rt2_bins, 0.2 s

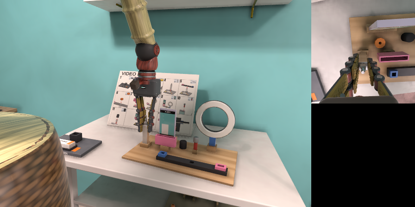R 557 -151 887, 0 0 -100, -15 -99 0, 19. Camera -148 -388 1142, 94 27 -22, 28 -96 3

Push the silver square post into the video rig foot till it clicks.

0 128 133 143 128 128 128 237
